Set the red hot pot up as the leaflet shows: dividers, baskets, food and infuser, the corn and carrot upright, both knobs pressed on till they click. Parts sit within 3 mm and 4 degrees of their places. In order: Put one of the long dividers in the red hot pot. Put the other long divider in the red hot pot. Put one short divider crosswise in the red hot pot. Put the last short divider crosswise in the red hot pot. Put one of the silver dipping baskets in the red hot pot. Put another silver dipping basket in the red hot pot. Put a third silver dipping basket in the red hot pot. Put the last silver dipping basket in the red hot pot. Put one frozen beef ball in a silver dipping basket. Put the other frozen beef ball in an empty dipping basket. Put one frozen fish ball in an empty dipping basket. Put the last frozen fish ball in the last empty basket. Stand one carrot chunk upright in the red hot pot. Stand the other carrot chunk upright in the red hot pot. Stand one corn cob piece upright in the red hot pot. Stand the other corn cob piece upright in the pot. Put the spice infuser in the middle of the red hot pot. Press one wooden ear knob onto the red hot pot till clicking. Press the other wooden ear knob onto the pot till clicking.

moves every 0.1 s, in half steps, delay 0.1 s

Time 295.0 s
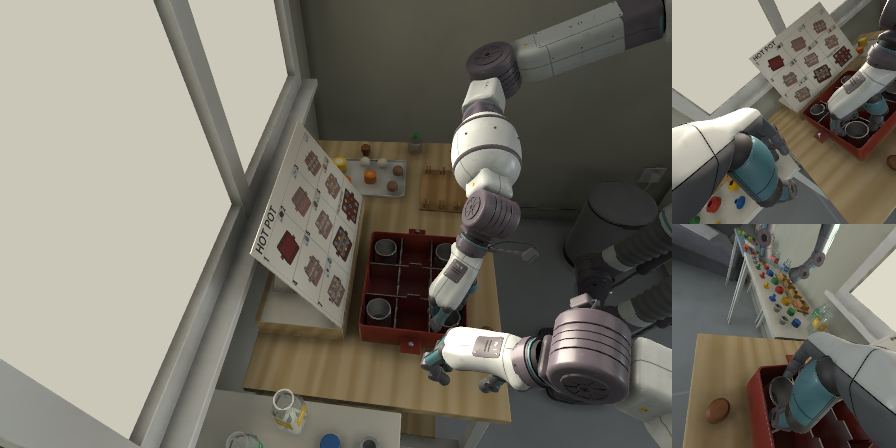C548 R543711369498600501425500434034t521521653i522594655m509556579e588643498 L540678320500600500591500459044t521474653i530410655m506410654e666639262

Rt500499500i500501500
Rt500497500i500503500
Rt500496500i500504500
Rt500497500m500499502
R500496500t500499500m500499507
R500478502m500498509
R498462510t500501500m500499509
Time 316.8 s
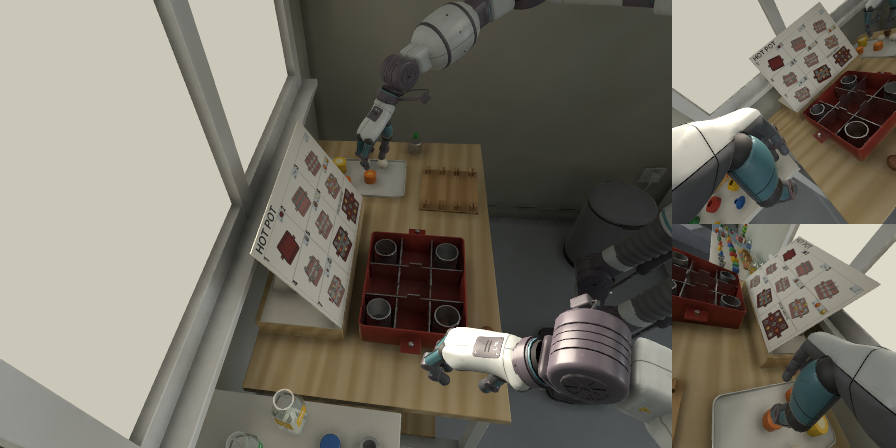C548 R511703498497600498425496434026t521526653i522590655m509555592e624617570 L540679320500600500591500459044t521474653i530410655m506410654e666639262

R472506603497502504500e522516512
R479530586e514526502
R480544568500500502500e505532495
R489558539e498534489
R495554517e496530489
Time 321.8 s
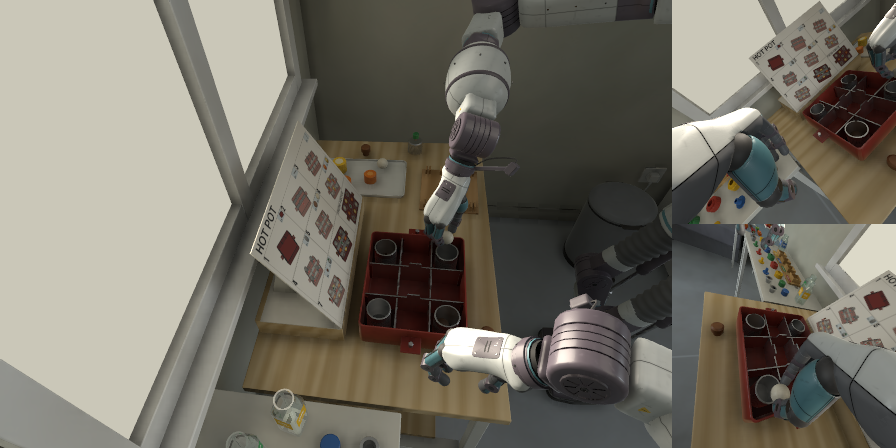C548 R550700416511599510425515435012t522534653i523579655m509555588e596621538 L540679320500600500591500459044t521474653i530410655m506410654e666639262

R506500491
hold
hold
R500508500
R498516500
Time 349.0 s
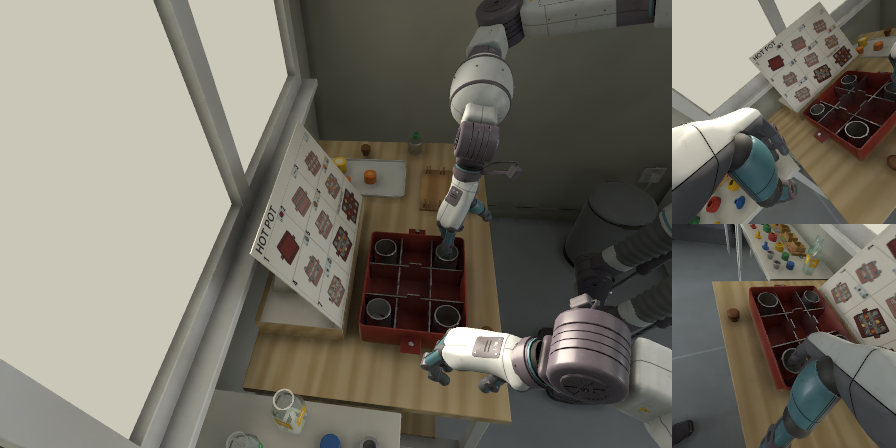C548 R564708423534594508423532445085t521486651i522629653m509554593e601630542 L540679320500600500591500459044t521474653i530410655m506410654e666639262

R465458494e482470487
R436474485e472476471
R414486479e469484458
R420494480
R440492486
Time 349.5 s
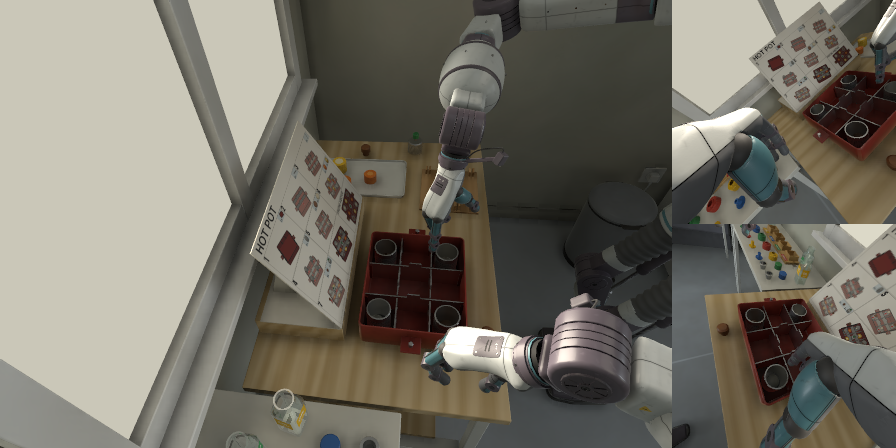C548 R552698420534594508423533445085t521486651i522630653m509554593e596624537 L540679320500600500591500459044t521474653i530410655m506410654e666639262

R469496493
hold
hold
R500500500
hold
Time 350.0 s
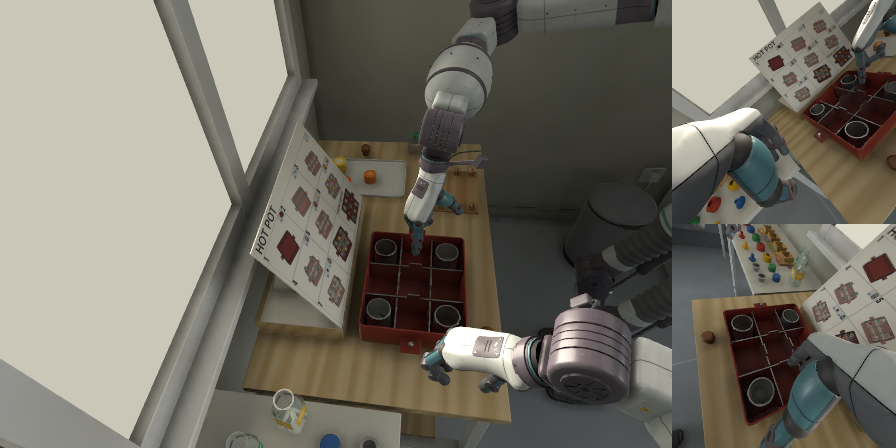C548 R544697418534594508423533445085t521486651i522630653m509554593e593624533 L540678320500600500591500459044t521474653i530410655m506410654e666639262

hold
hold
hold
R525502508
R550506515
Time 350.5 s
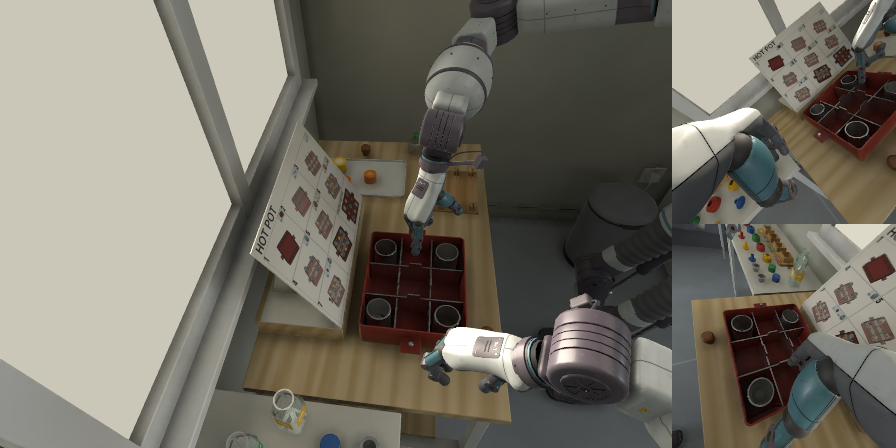C548 R544697418534594508423532445085t521486651i522630653m509554593e593624533 L540678320500600500591500459044t521474653i530410655m506410654e666639262

R571508522
R578508521e526502541
R572514520
R556522516
R533538510
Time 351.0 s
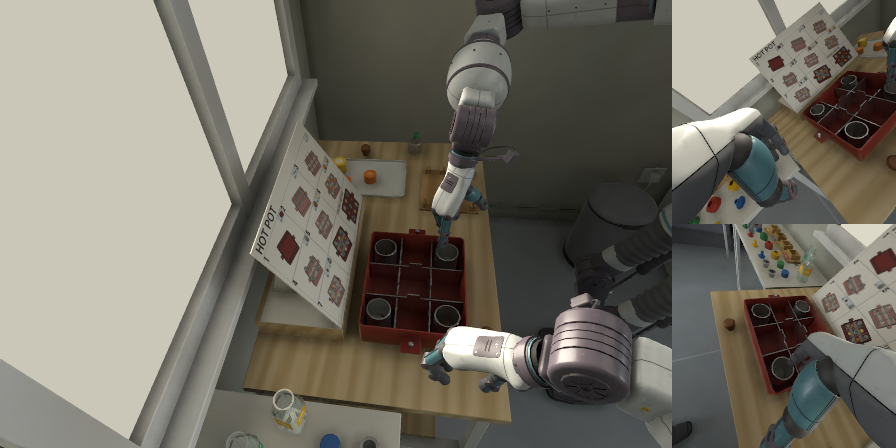C548 R562700423533594507422532445085t521486651i522630653m509554593e599625542 L540678320499600500591501459044t521474653i530410655m506410654e666639262

R513548506
R504548503
R502538502
R502526502e502508498
R502518502
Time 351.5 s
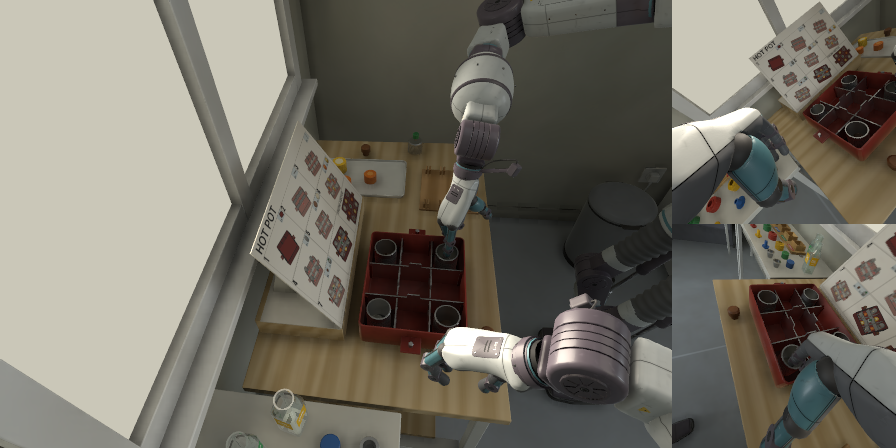C548 R565710425534594508423532445085t521486651i522630653m509554593e603631543 L540678320500600500591500459044t521474653i530410655m506410654e666639262

R498508498
R497504493
R497502493
R497500493
hold
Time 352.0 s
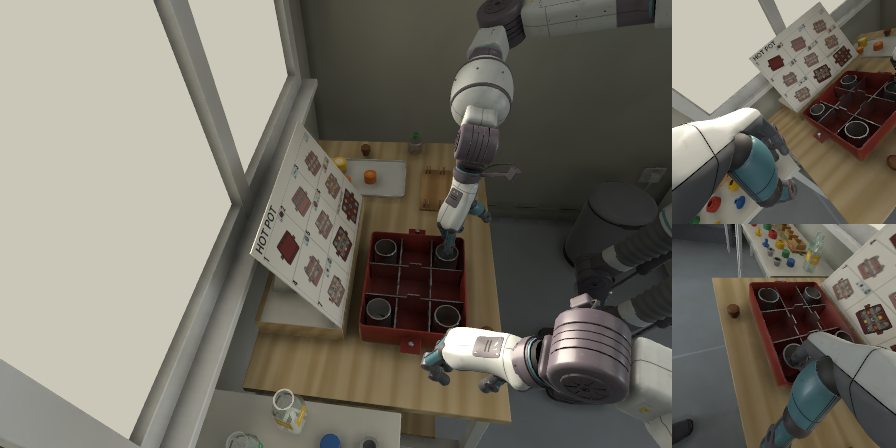C548 R565712424534594508423532445085t521486651i522630653m509554593e602632542 L540678320500600500591500459044t521474653i530410655m506410654e666639262

hold
R500492500
R500480500
R498460500
R494444497
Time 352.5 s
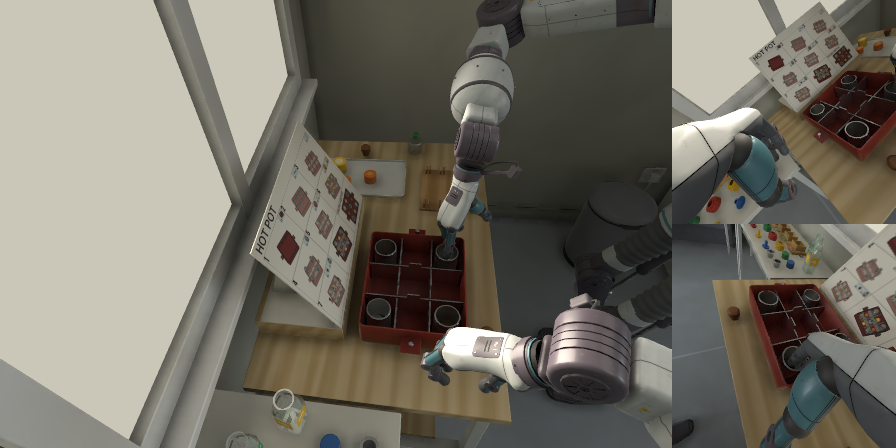C548 R565709423534594508423532445085t521486651i522630653m509554593e602631542 L540678320500600500591500459044t521474653i530410655m506410654e666639262

R481444493e485466495
R463456490e478468484
R436474485e472478471
R416486480e470488459
R418492480
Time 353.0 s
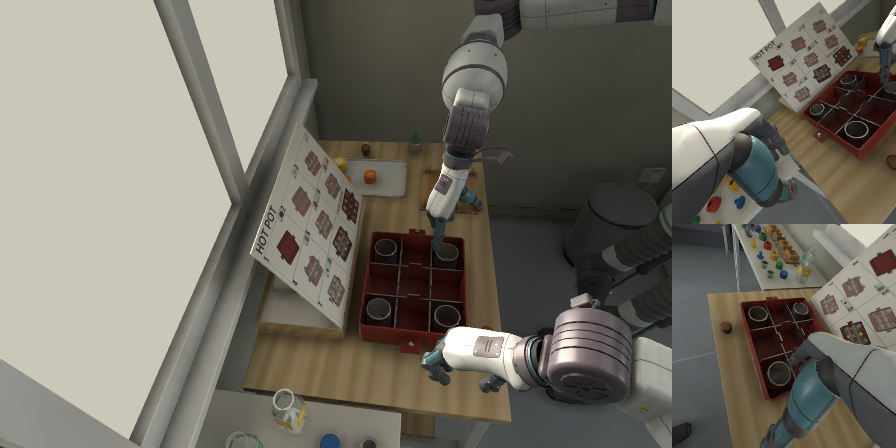C548 R555698421534594508423532445085t521486651i522630653m509554593e598624539 L540678320500600500591500459044t521474653i530410655m506410654e666639262

R438494485
R469498493
R490498498
hold
R502500500500502502500
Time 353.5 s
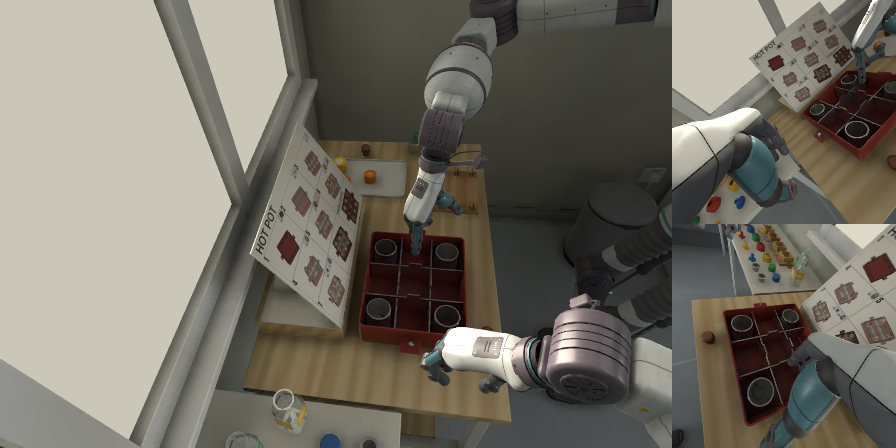C548 R544697418534594508423533445085t521486651i522630653m509554593e593624532 L540678320500600500591500459044t521474653i530410655m506410654e666639262

hold
R500500500
hold
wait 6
R494494511t500510502i500497501
R487488526t500514502i500494502
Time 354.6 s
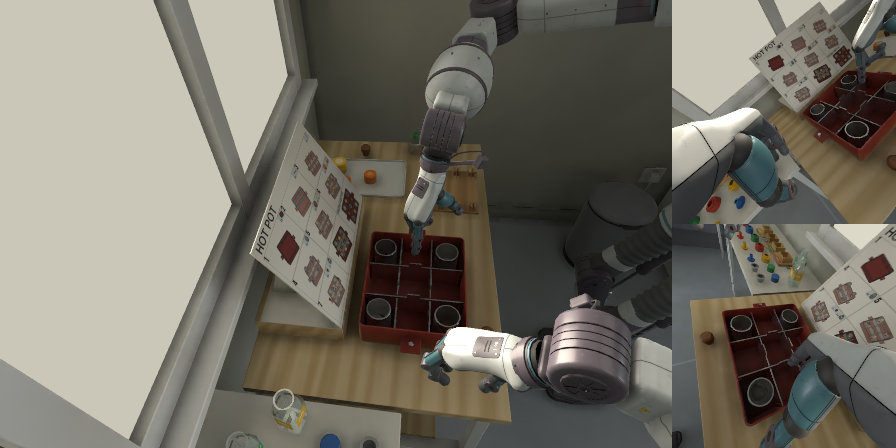C548 R544697418534594507422532446085t521486651i522630653m509554593e594624533 L540678320500600500591500459044t521474653i530410655m506410654e666639262

R477486555499498504500t500515501i500491501
R468492580499498508500t500512500i500490501e529486556
R461496597496498513500t500511500i500490500e541486568
R459498601495496515500t500510500i500490500e547492571
R459498601495496515500t500511500i500490500e550496567
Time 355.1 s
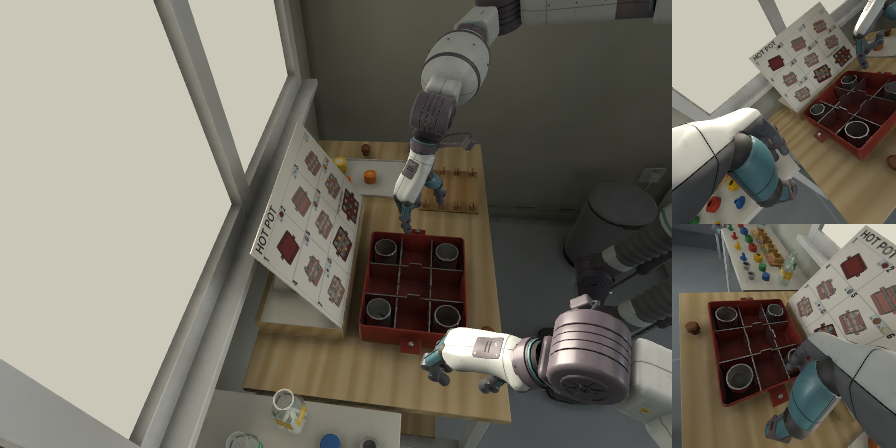C548 R537695434528596507421527445058t521506653i522616655m509554593e599621544 L540679320500600500591500459044t521474653i530410655m506410654e666639262

R459502601496498513500t500511500i500490500e548498563
R457498600496498513500t500509500i500490500e549494557
R459500601496498513500t500502500i500489500e548496553
R457498600496498513500t500501500i500495500e547496548
R458502602496498513500t500501500i500495500e544498542
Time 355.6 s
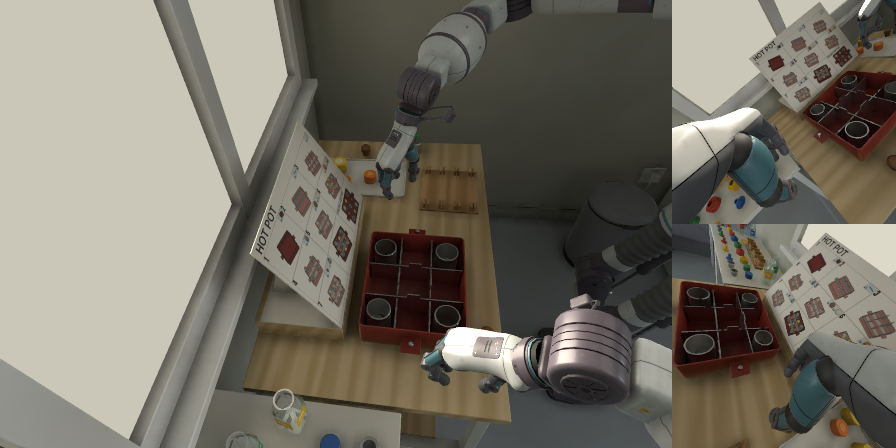C548 R526694460515599503420514441035t521520653i522599655m509554593e612620559 L540678320499600500591501459044t521474653i530410655m506410654e666639262

R458500602496498513500m500500499e542498538
R459500601498498514500t500499500i500499500m499500500e539500535
R459504601498498514500t500501500i500498500e535504530
R457504598496498513500i500499500e532504526
R463514589496498511500
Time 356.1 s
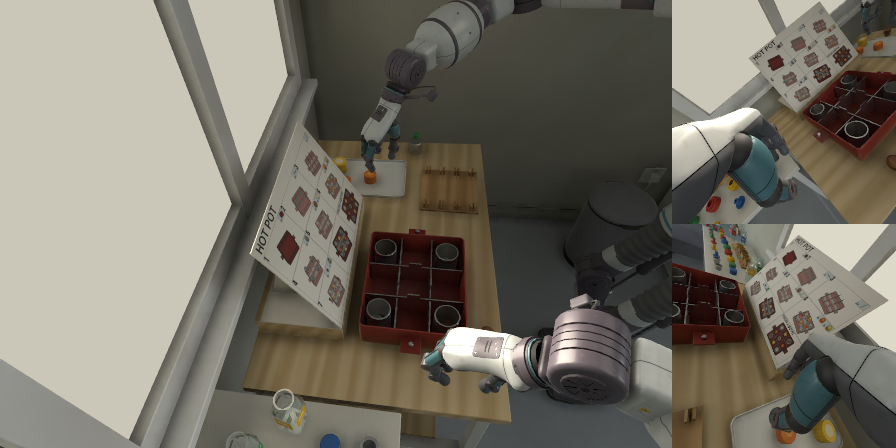C548 R515695487503600501421503439033t521521653i522594655m508554593e623620569 L540679320500600500591500459044t521474653i530410655m506410654e666639262

R471540574498498510500
R482570546499498506500
R488588520
R497586504e495536483
R500564500e496524487
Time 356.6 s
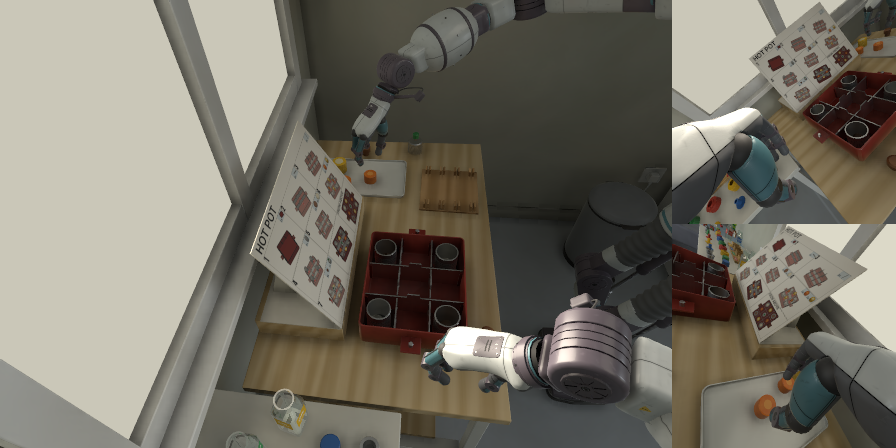C548 R508707503497600498422496438032t521522653i522594655m508554593e627627570 L540678320500600500591500459044t521474653i530410655m506410654e666639262

R500532498e499512494
Re500506498
hold
hold
R500474498
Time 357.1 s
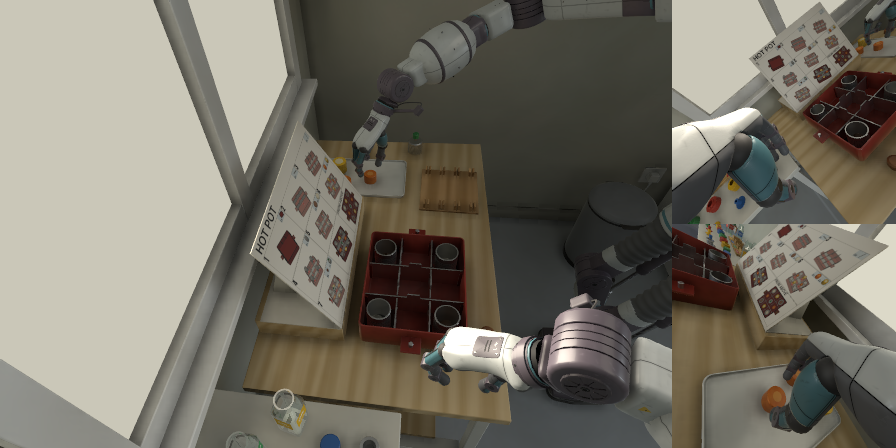C548 R508716503496600498422496438032t521522653i522594655m508554593e626630568 L540678320500600500591500459044t521474653i530410655m506410654e666639262

R499446492
R501424472
R507428444t500499500i499502500e488466502
R507440420501502496500t500495500i499505500e470468487
R508460404504502490500t500492500i499508500
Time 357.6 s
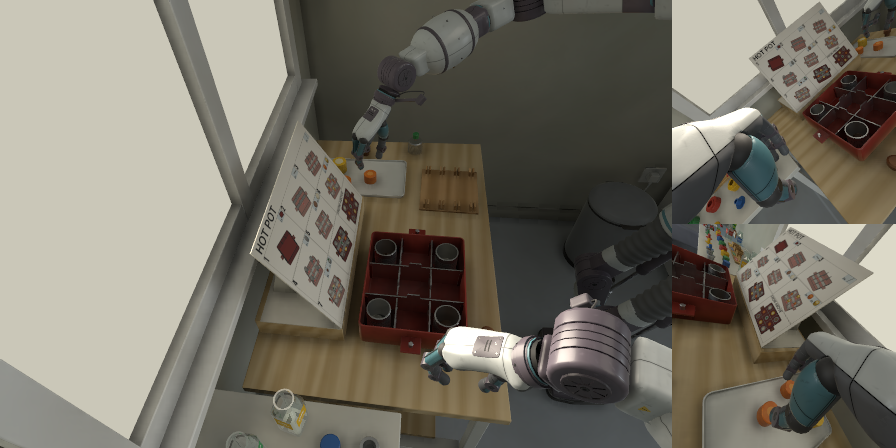C548 R508703497496600498422496438032t521522653i522594655m508554593e625625569 L540678320500600500591500459044t521474653i530410655m506410654e666639262

R507480396504502487500t500489500i500510500
R505488395504502487500t500489500i500511500
R506494393502502488500t500489500i500511500e446496448
R508498394502502490500t500489500i500511500e446496446
R506498393503502492500t500489500i500510500e445498440
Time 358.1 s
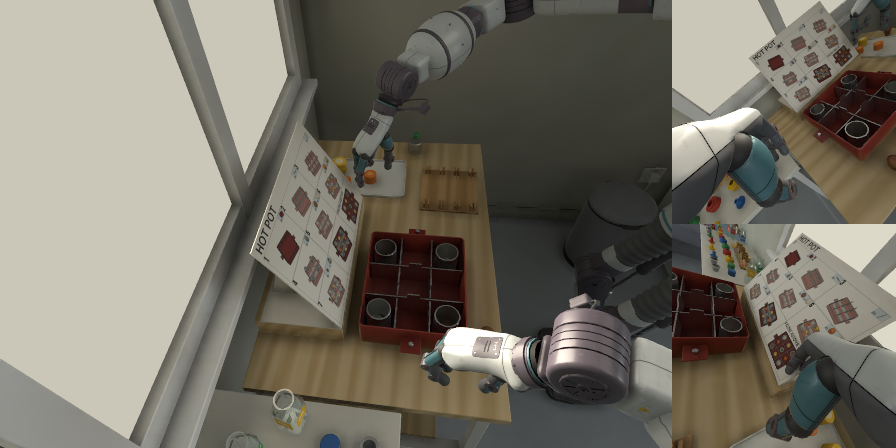C548 R510697471506600501420506440055t521507653i521610655m508554593e613622559 L540679320500600500591500459044t521474653i530410655m506410654e666639262

R504500393504500490500t500489500i500510500e446502434
R498498392504500490500t500489499i500509498e445502428
R496502394502502490500t501491498i501509498e446504424
R492502393501502492500e449502418
R489498395503502492500e450500412
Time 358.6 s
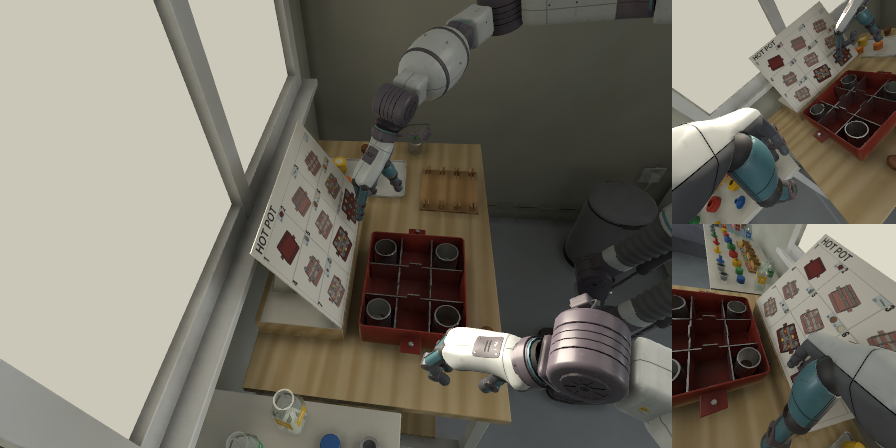C548 R511697443515599503420514441081t521489652i521627653m508554593e598622541 L540679320500600500591500459044t521474653i530410655m506410654e666639262

R485496394503502492500e451500407
R485502394504502490500t500499500e454502401
R479500395503502492500e459500396
R477498395501502492500e464498390
R477502397502502490500e467500383
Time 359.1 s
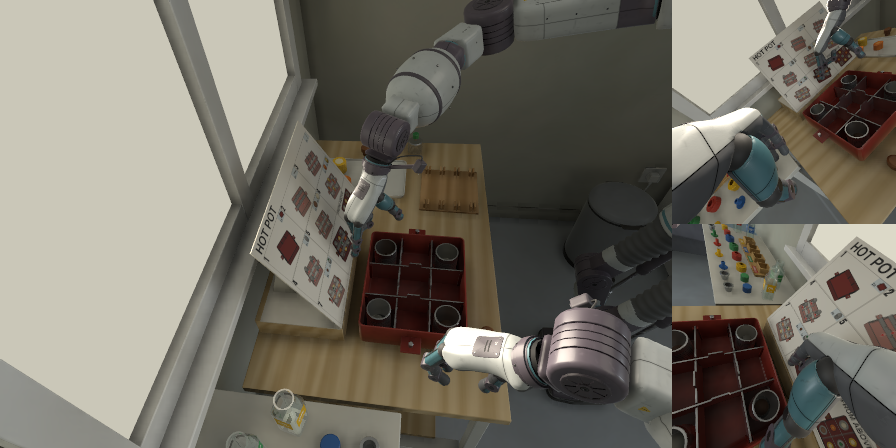C548 R507696415523597506421522443086t522486651i522630653m508554593e586622516 L540678320500600500591500459044t521474653i530410655m506410654e666639262

R475502396504502490500e472500376
R473500396504502490500e478500368
R474500400503502492500e485498370
R481502418503502496500e494498391
R488502441e499498425
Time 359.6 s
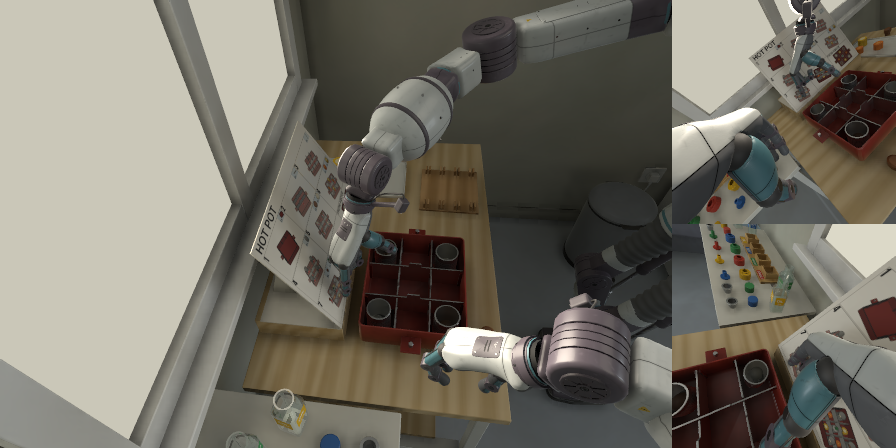C548 R501697389533594507423532445086t522486651i522630653m508554593e579622483 L540679320500600500591500459044t521474653i530410655m506410654e666639262

R493502470500500502500
hold
hold
hold
hold
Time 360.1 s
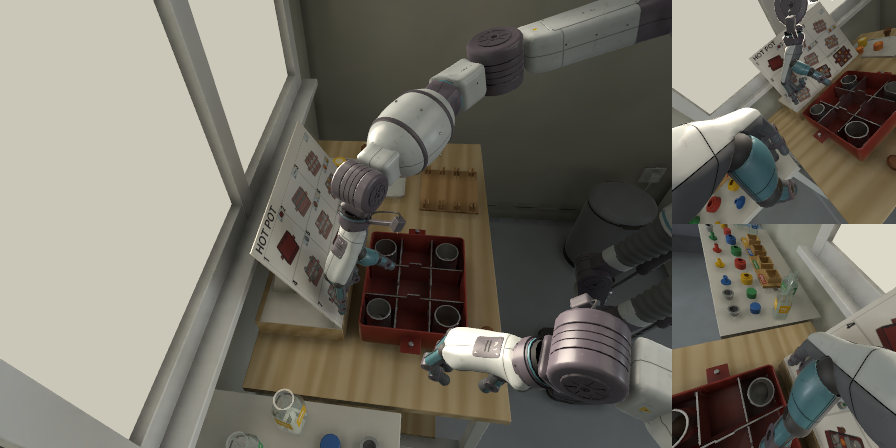C548 R499697381534594508423532445086t522486652i522630653m508554593e579622472 L540678320500600500591500459044t521474653i530410655m506410654e666639262

hold
hold
hold
R523502506
R547506510
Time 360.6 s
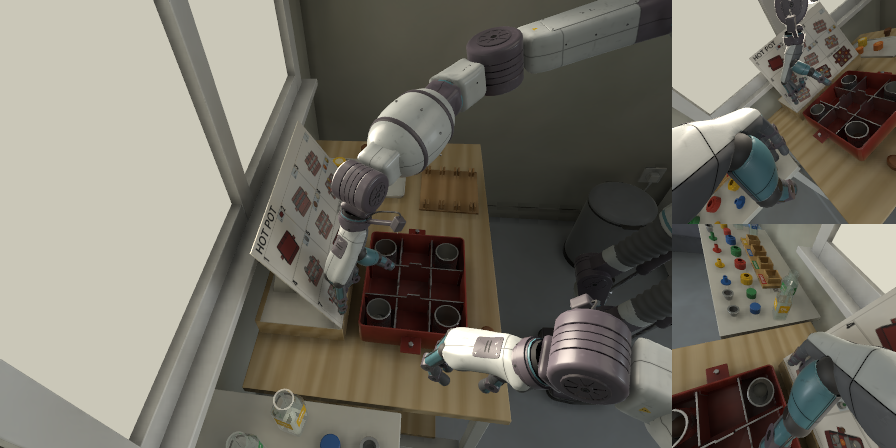C548 R499697381533594508423532445086t522486652i522630653m508554593e579622473 L540678320500600500591500459044t521474653i530410655m506410654e666639262

R569508514
R575508515500500498500e503504565
R565516513e503504553
R547526508e505510533
R526540502
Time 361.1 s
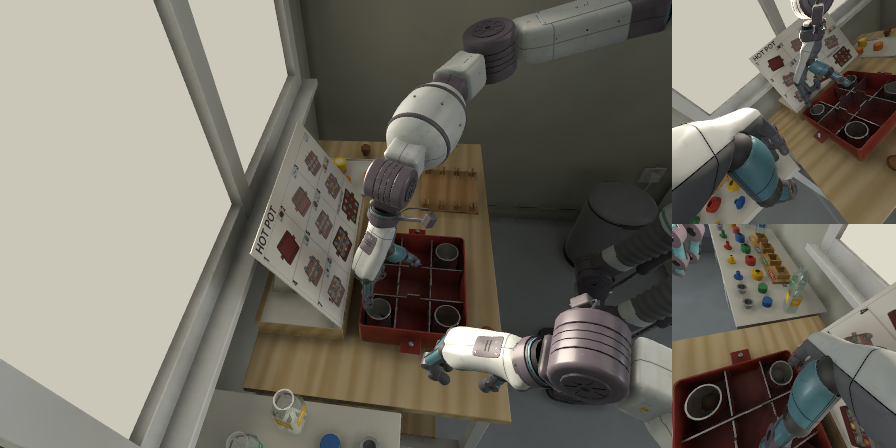C548 R515699384533594508422532445086t522486652i522630653m508554593e580623488 L540678320499600500591500459044t521474653i530410655m506410654e666639262

R506546499
R496546497
R496536497
R498522498
R500516500
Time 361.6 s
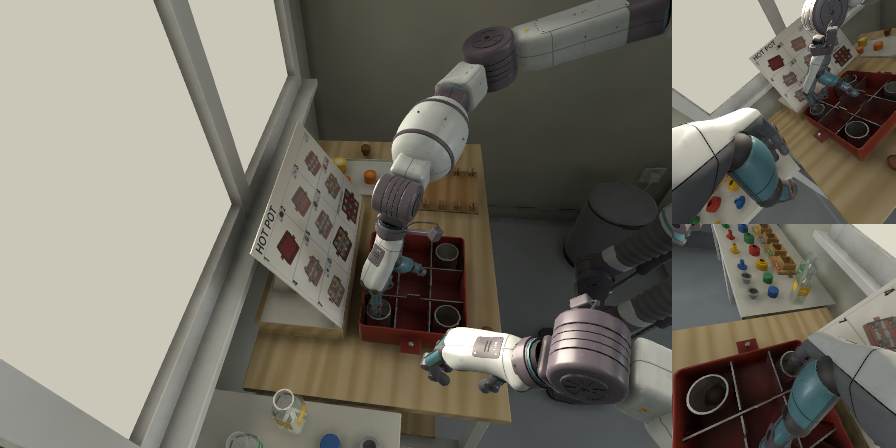C548 R517710383534594508423533445086t522486652i522630653m508554593e581629488 L540679320500600500591500459044t521474653i530410655m506410654e666639262

R504510503
R505504505
R509502508
R509502506i500499500
R509502506
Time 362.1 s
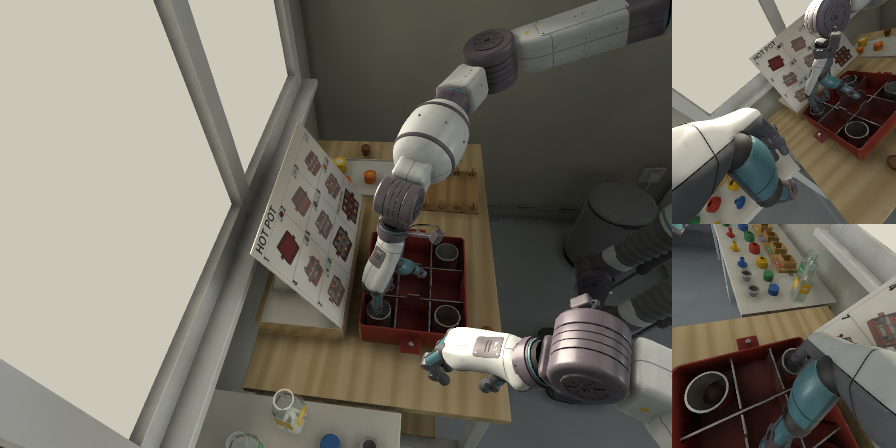C548 R518712384534594508423532445086t522486652i522630653m508554593e582631489 L540678320500600500591500459044t521474653i530410655m506410654e666639262

R507502505
R505502505
hold
R500494500
R498482500e496484499
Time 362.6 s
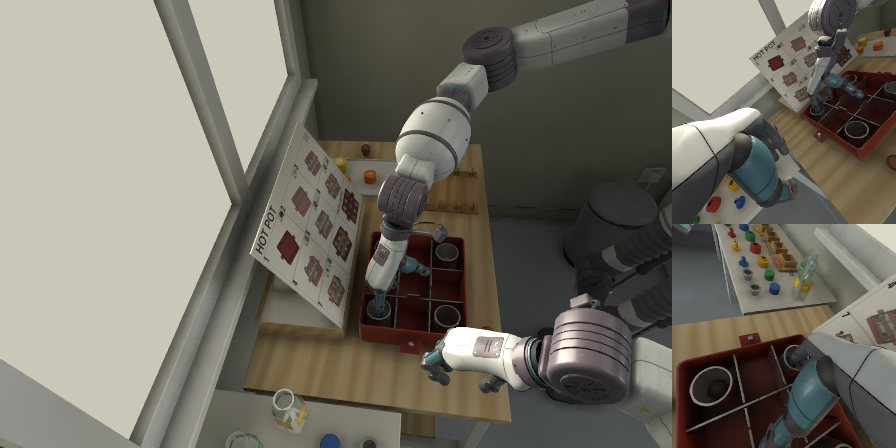C548 R520712385533594508423532445085t522486652i522629653m508554593e582631491 L540678320500600500591500459044t521474653i530410655m506410654e666639262

R496458497e493472503
R494442497e491466503
R481444495e491470492
R463456492
R434472485
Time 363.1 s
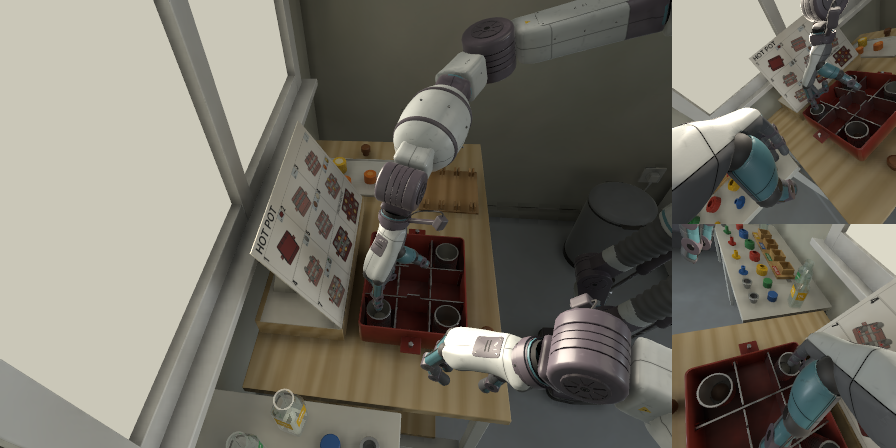C548 R518702385534594508423532445085t522486651i522629653m508554593e580624491 L540678320500600500591500459044t521474653i530410655m506410654e666639262

R414484479
R420492480
R440496486
R467498492
R488498498
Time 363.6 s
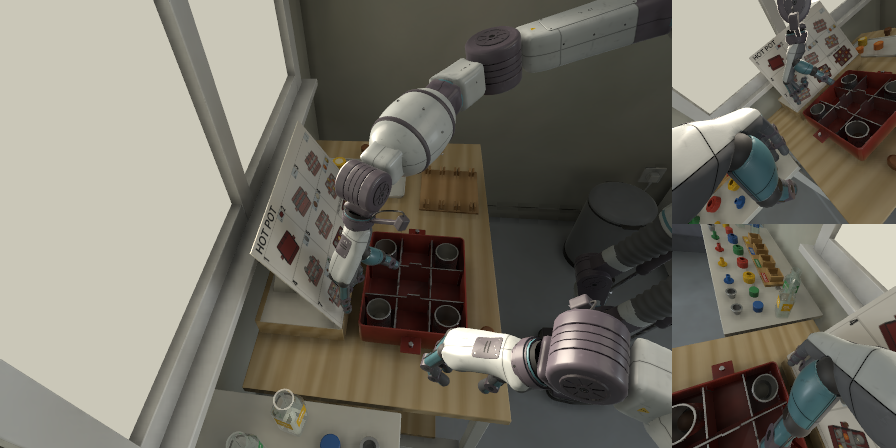C548 R500697381535593508423533445085t522486652i522629653m508554593e579623473 L540679320500600500591500459044t521474653i530410655m506410654e666639262

hold
hold
hold
hold
hold
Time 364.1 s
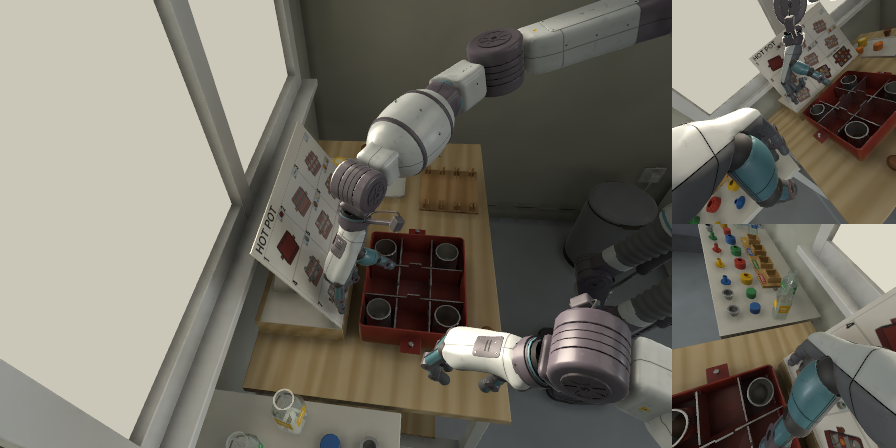C548 R499697381534594508423533445085t522486652i522629653m508554593e579622472 L540678320500600500591500459044t521474653i530410655m506410654e666639262

hold
R525502506e499496532
R553506513e498500562
R574508519e501504579
R580510520e505508578
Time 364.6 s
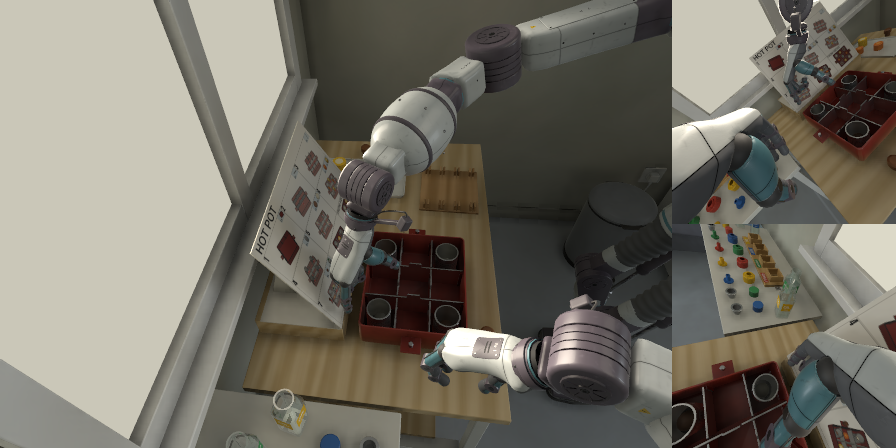C548 R504697382534594508423532446085t522486652i522629653m508554593e579622478 L540679320500600500591500459044t521474653i530410655m506410654e666639262

R574512519e507508564
R560524514e508514546
R537538506e509522522
R516552503e508528503
R506548501e507524495
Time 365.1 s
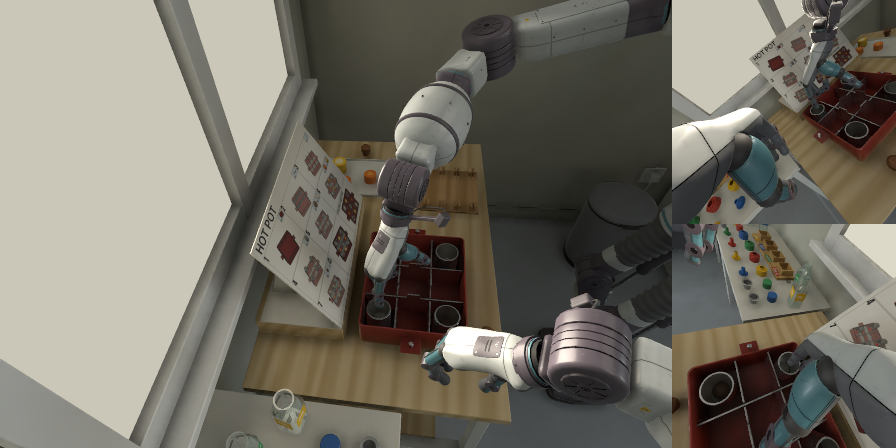C548 R520703386533594508422532446085t522486652i522629653m508554593e581625493 L540678320500600500591500459044t521474653i530410655m506410654e666639262

R504538501
R504524501
R502518500
R496508499
R494504497
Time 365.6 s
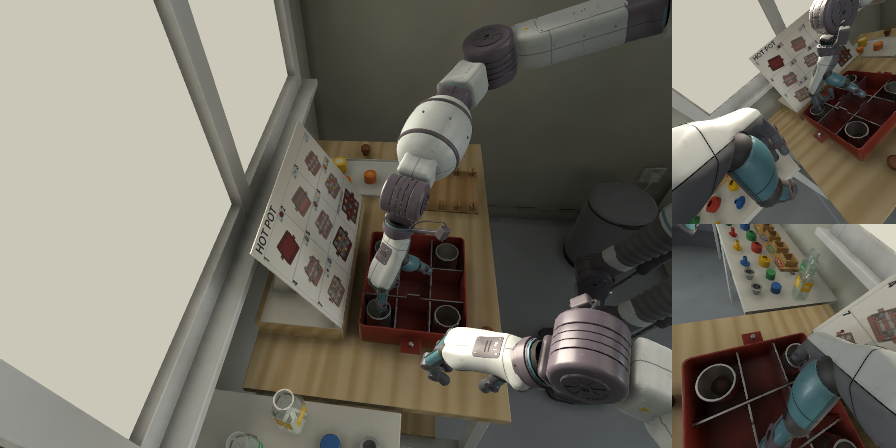C548 R521712386534594508423532445085t522486652i522629653m508554593e582630492 L540678320500600500591500459044t521474653i530410655m506410654e666639262

R494504497i500501500
R494502497
hold
hold
R500492502
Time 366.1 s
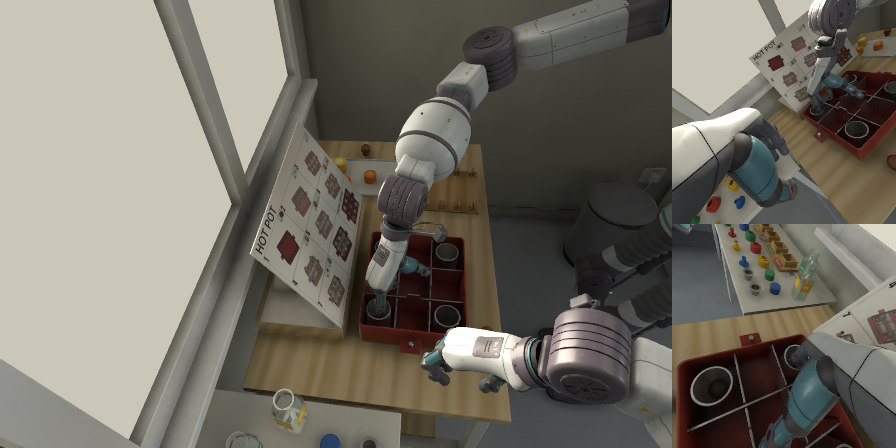C548 R520712385534594508423532445086t522486652i522630653m508554593e582630491 L540678320500600500591500459044t521474653i530410655m506410654e666639262

R500482502
R498460500
R492444497e491468503
R479442494e489466492
R461456491e490474474
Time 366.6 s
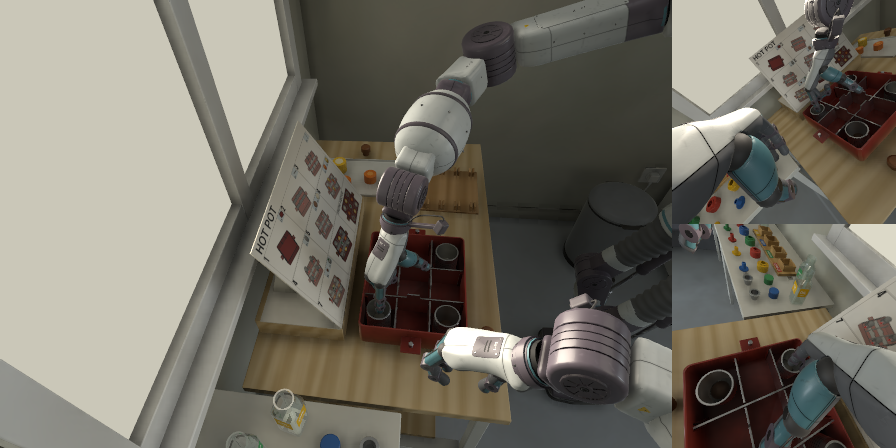C548 R519705385534594508423532445086t522486652i522630653m508554593e581626492 L540678320500600500591500459044t521474653i530410655m506410654e666639262

R436474485e491486446
R414482479e493488422
R420494480e496492418
R440496484
R467498492
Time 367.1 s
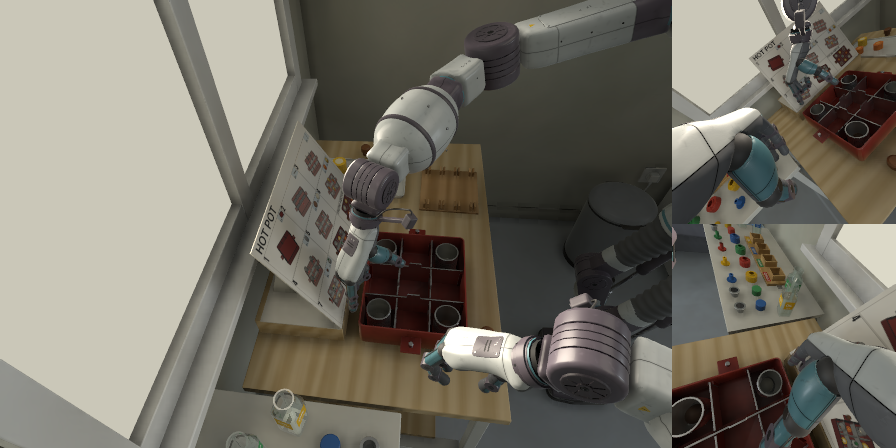C548 R503697382535593508423533445086t522486652i522630653m508554593e579622477 L540679320500600500591500459044t521474653i530410655m506410654e666639262

hold
hold
hold
hold
hold
